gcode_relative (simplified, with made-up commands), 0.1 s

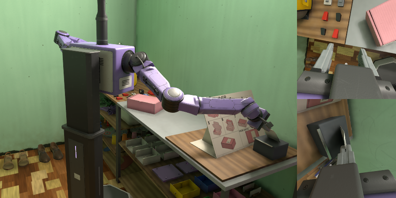R 282 -858 165, 69 -38 -62, 54 -30 78, 0. L 477 241 227, 53 2 -85, -45 -84 -30, 59. Base. Camera -1010 -976 649, 81 51 -30, 54 -84 4

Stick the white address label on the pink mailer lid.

T1 G91 G1 X1.8 Y-1.4 Z6.5 A0.0 B0.0 C0.0 S0.0
